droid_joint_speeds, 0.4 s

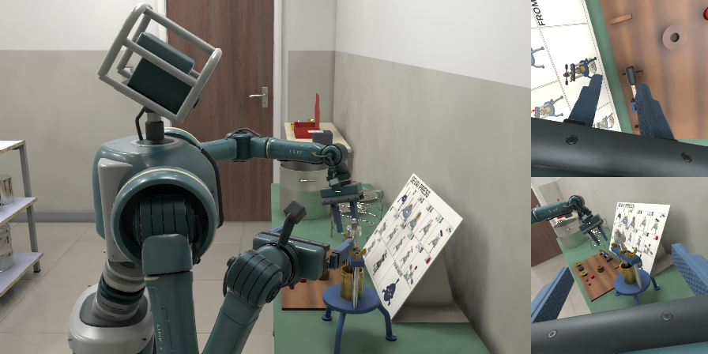R joints 2 22 57 139 -67 93 -21, 301 -279 324, 60 79 -7, 80 -61 -3, 110. L joints 86 53 -86 90 -87 76 -91, 534 249 139, 15 -23 -96, -77 58 -26, 38. Torso joints 362. Base. Camera 88 -1098 655, 15 96 -26, 99 -15 0

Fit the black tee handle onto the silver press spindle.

[0.00, 0.00, 0.00, 0.00, 0.00, 0.00, 0.00, 0.00, -0.25, -0.17, 0.03, -1.13, 0.50, 0.26, -0.05, 0.65, 0.000, 0.000, 0.000, 0.000]
